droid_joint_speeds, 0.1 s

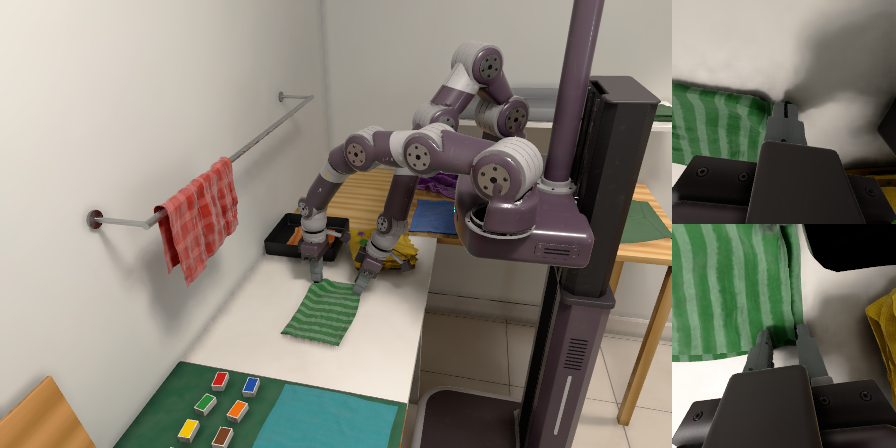R joints -36 33 95 35 76 -13 -45, 398 -3 778, 41 3 -91, 7 -100 0, 29. L joints -24 86 1 55 -5 38 25, 525 -9 786, 0 6 -100, -6 -100 -6, 2. Torso joints 800. Base. Camera 128 1053 1565, 26 -84 -48, -96 -27 -5

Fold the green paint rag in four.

[0.00, 0.00, 0.00, 0.00, 0.00, 0.00, 0.00, 0.70, 0.00, 0.00, 0.00, 0.00, 0.00, 0.00, 0.00, 1.00, 0.000, 0.000, 0.000, 0.00]
